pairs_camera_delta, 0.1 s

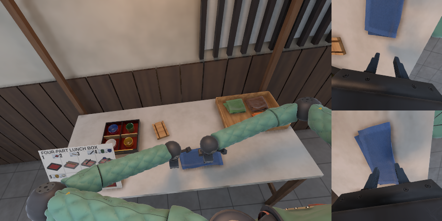R 229 271 1044, 9 51 86, 8 85 -52, 43. L 49 295 1031, 9 51 86, 7 85 -51, 39. Base. Camera 1878, -10 -66 -74

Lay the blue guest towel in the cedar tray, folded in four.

R: position x=-30 y=-15 z=+6 rotation rx=-3.9 ry=+0.2 rz=+0.4 grip=+3 | L: position x=-36 y=-12 z=-2 rotation rx=-3.9 ry=+0.2 rz=+0.4
